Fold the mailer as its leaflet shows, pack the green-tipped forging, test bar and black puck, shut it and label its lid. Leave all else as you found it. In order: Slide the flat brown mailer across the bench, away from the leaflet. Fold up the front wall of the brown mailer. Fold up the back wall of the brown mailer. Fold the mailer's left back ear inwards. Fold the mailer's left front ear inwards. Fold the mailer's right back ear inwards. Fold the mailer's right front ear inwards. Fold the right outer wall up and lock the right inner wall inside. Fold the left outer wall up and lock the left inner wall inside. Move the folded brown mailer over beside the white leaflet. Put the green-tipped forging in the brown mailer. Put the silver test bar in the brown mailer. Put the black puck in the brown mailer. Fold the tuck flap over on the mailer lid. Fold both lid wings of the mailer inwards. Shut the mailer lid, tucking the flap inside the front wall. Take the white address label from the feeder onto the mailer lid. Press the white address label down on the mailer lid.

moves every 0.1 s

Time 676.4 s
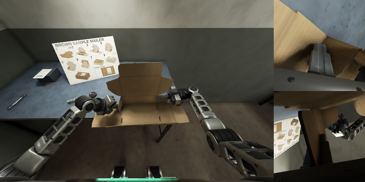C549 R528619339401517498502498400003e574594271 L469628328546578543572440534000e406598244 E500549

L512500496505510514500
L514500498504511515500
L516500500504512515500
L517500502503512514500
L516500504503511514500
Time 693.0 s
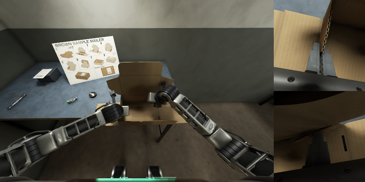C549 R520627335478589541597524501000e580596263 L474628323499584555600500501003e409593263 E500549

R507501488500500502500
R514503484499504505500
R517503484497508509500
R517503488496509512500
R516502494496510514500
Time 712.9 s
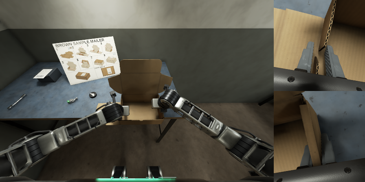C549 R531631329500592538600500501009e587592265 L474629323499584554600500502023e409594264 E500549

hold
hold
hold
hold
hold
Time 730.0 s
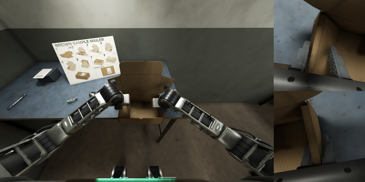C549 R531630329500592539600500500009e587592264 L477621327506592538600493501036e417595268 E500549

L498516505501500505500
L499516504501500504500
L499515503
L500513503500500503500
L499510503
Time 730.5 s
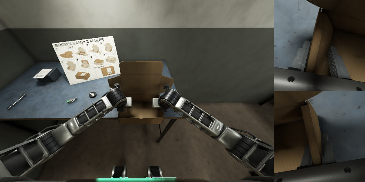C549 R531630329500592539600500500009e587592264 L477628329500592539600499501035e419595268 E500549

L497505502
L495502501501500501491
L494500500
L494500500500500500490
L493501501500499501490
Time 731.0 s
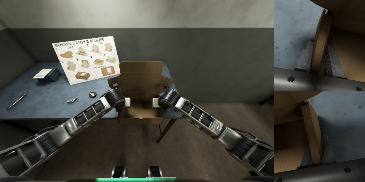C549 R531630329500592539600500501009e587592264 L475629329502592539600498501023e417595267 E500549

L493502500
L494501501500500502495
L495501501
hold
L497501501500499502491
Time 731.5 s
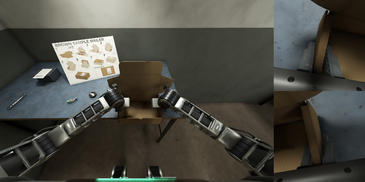C549 R531630329500592539600500501009e587592264 L474629329501592539600499501015e416595267 E500549

L497501501500499502491
L499502500500500502494
L499502500500500501494
L500502500500500501495
hold
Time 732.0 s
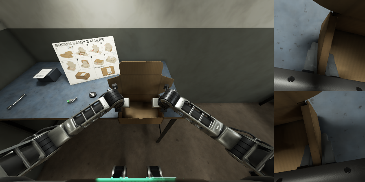C549 R531630329500592539600500501009e587592264 L474629329500592540600500501009e416595267 E500549

hold
L500500500500500500500
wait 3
L500500501500500500508
hold
L500501501
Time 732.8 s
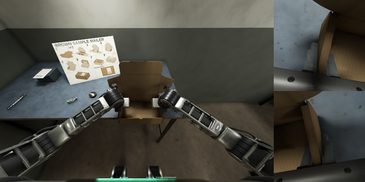C549 R531630329500592539600500501009e587592264 L474629329500592540600500500009e416595267 E500549

L500504500
L500506500
L500509500
L500512500
L500514500
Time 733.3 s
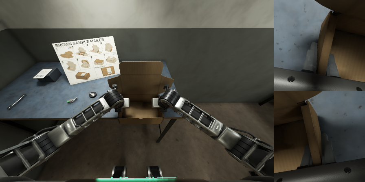C549 R531630329500592539600500501009e587592264 L474630330500592540600500500010e416595267 E500549

L500515500
L500516500
L500517500
hold
L500515500
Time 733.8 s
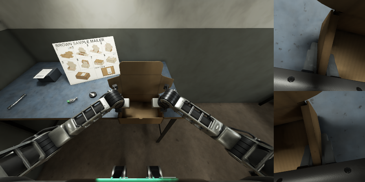C549 R531630330500592539600500501009e587592264 L474630330500592539600500500010e417595267 E500549

L500511500
L500508500
L500504500
L500501500500500500490
hold
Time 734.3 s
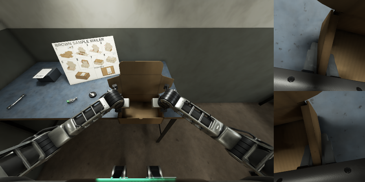C549 R531630329500592539600500501009e587592264 L474630329500592539600500500009e416595266 E500549

hold
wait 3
R501491506 L500490506
R501480512 L500479512
R500473515 L500473516
R500475514 L500476514
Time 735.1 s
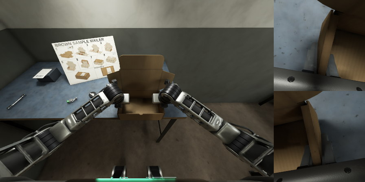C549 R531623333500592539600500501009e586591268 L474623333500592539600500500009e418593271 E500549

R500485508 L500485509
R500495503
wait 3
R500500499
hold
hold
R500500499
hold
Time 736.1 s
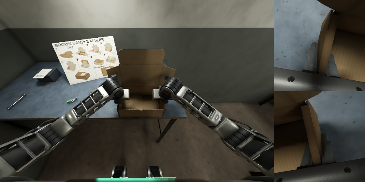C549 R531619335500592539600500500009e585589270 L474619335500592539600500500009e419592273 E500549

hold
hold
B500500504
B500500512
B500500521
R499500500 L499500500500499500500 B500500529
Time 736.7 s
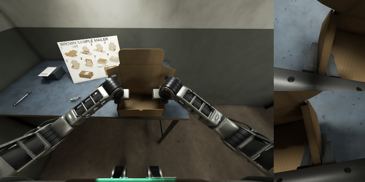C549 R531619335500592539600500500009e586590269 L474619335500592539600500500009e419592274 E500549

B500500536
B500500544
L499500500 B500500551
B500500557
R499500500 B500500563
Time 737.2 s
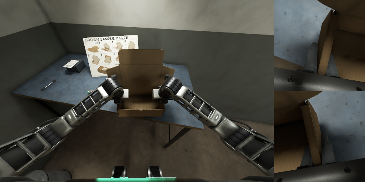C549 R531619335500592539600500501009e586590268 L474619335500592539600500501009e420592275 E500549

B500500568
B500500573
L499499500 B500500576
B500500579
B500500581
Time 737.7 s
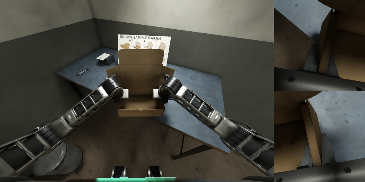C549 R531619335500592539600500501009e586590268 L473619335500592539600500501009e420592275 E500549

B500500582
B500500582
B500500582
B500500580
B500500577
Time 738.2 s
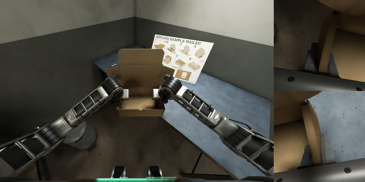C549 R531619335500592539600500501009e586590268 L473619335500592539600500501009e420592275 E500549

B500500574
B500500570
L500500500 B500500565
B500500560
B500500554
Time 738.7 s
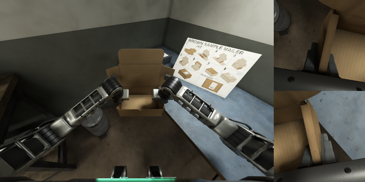C549 R531619335500592539600500501009e586590269 L473619335500592539600500501009e420592274 E500549

B500500547
R501500499 L501500501 B500500539
B500500531
B500500523
B500500515
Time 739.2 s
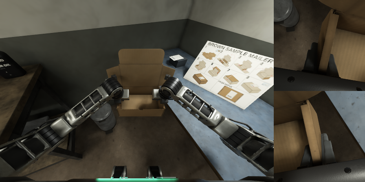C549 R531619335500592539600500500009e585590270 L474619335500592539600500500009e419592273 E500549

R501499499 B500500507
B503500496
L500500500 B509500483
B517500469
L501501502 B525499456
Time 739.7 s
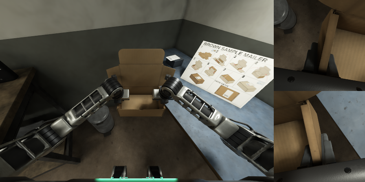C549 R531619335500592539600500500009e584590271 L474619335500592539600499500009e418592271 E500549

R501501500 B531498445
B535498436
B539498430
B541497427
L500500501 B541497426
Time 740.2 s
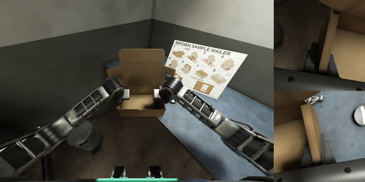C549 R532619335500592539600500500009e584589270 L474619335500592539600500500009e418592269 E500549

R501500499 B539497428
B536498433
B532498441
B527499451
R499499499 B521499462
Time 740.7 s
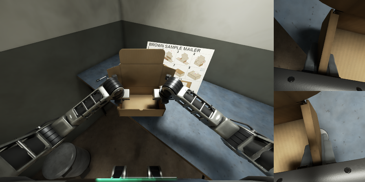C549 R532619335500592539600500500009e585589270 L474619335500592539600500500009e418592271 E500549

B513499475
B506500489
R498499499 L498499499 B501500494
B501500487
B502500475
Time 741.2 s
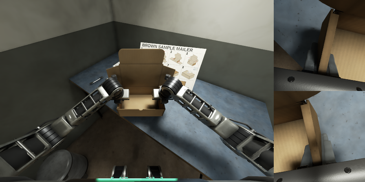C549 R531619335500592539600500501009e585590271 L474619335500592539600500500009e418592272 E500549

R502501500 B504500464
R501500499 L501500501 B505500455
R501500499 B506500446
B507500438
B507500431
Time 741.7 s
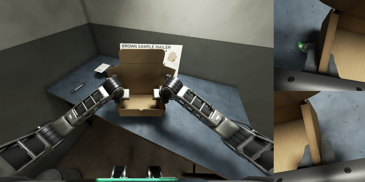C549 R532619335500592539600500500009e584590272 L474619335500592539600500500009e418592271 E500549

B508499426
L500500500 B508499423
R501500499 B508499422
B508500422
B508500423
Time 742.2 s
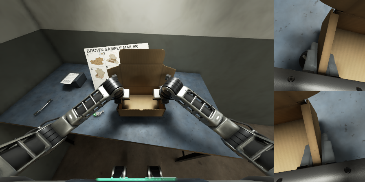C549 R532619335500592539600500500009e584590272 L474619335500592539600500500009e418592270 E500549

B508499425
B508499429
B507500435
B506500443
R499499499 B505500451
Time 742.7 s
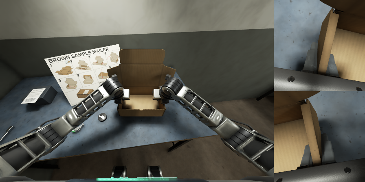C549 R532619335500592539600500500009e585590271 L474619335500592539600500500009e418592271 E500549

B504500460
R499500500 B503500471
B502500482
L498500500 B501500492
R498499500
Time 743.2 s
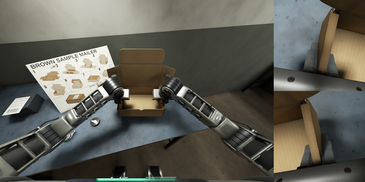C549 R531619335500592539600500501009e585590270 L474619335500592539600500500009e419592273 E500549

hold
hold
hold
R496501509500500500500 L496501509500500500500
R492503520 L492503520
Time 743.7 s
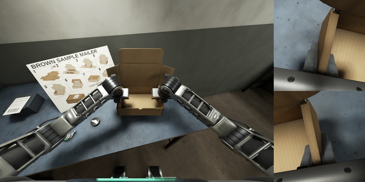C549 R530619338500592539600500501009e584590272 L472620338500592539600500500009e419592274 E500549

R489504530 L489504529
R488505534 L488505534
R488509532 L488509532
R490514528 L489514528
R493517521 L492518521
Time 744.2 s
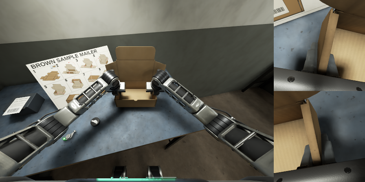C549 R524625354500592539600500501009e573587280 L467625354501592539600499500009e420588279 E500549

R495518514 L495518514
R497515507 L497514507
R499509502 L499509502
R500504500
hold
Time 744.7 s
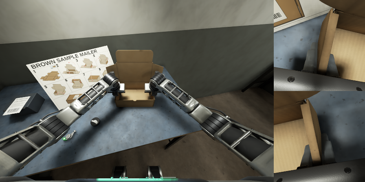C549 R523630357500592539600500501009e570588282 L466630357500592539600500500009e421589279 E500549

hold
R500500500
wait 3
R500500500500500500519 L500502500500500500520
hold
L500502500
hold
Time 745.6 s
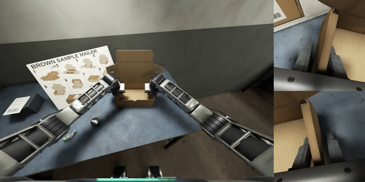C549 R523630357500592539600500501028e570588281 L466630357500592539600499500029e421589279 E500549

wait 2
L500502500
R500490498 L500492498
R500477494 L500479494
R500463490 L500463491
R501454488 L499454488
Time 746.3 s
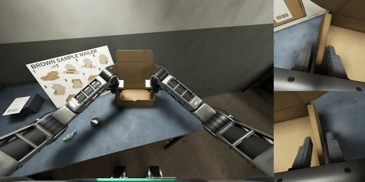C549 R523618354500592539600500501028e572587282 L466619354500592539600499500029e419588280 E500549

R507456491499494502500 L491460480498503501500
R514464494499488504500 L479474470496508502500
R518473498499484505500 L471488463495512502500
R519480500499482505504 L467496461495513502504
R520483501499482505500 L465500460494513503500
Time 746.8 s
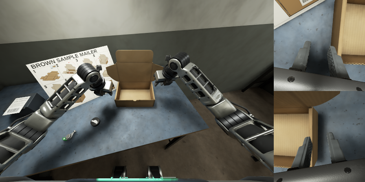C549 R531602352483592536596508526032e582582282 L453609336503594533598502483033e405585273 E500549

R520483501499483505500 L465500459494514503503
R518483501499483505500 L465500459494514502500
R516484502500482505504 L465500459494514502504
R514484504501482505500 L465500460494514503500
R512484505501482505500 L465500460494514503504e462464462
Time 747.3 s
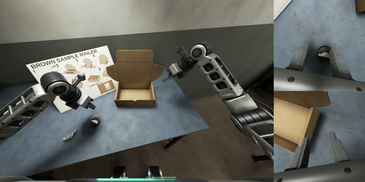C549 R540593353464589526581516556036e591576281 L434608314506598521590504457044e384576254 E500549

R508484506502482505500 L465500460494513503500
R505484508503483505500 L465500460494513503504
R502488507502487504500 L473500468495511502500
R500492505502491503500 L482499480497507501500
R499495504502494502500 L488499486498505501500
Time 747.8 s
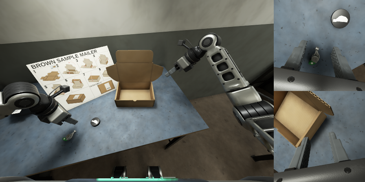C549 R542586356451585519563519575036e592571285 L419608298505599513581503441048e369549238 E500549

R499496504501494502500 L489500487498505501500e494429508
R499495504501494501500 L489500486498505501500e500421512
R499494505502493502500 L485499484498506501503e507432506
R496491508503489503500 L477499474496509501500e514435499
R494487512505485505500 L470499466495511502506
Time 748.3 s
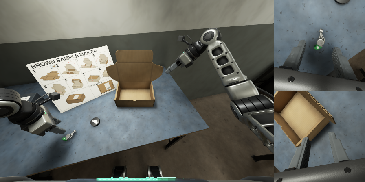C549 R540582360444582514549519585036e590568288 L410608286504600506572501430057e370512240 E500549

R492485514506484505500 L471498468496510502500
R492486514506484505500 L478499475497508502500
R491486514506483505500 L488500487
R491486514506483505500 L496500496
R491485514506484505500
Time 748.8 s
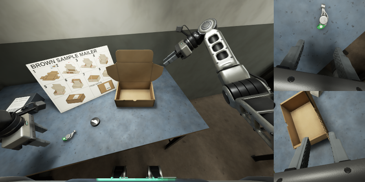C549 R536574367434575503518512598036e582560297 L402608278503600503565500424057e376497237 E500549

R492486513506485505500
R493488511505486505500
R495491509503490503500
R498496505502495501500
hold
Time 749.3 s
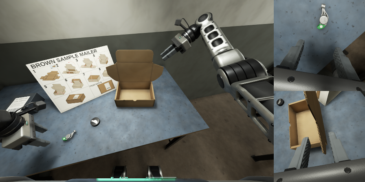C549 R533569372429571495499506600036e573548304 L402608278503600503565500424057e376497237 E500549

R500500500500500500500
R500500500
hold
L501502501
L507511505
L512521509500498500500
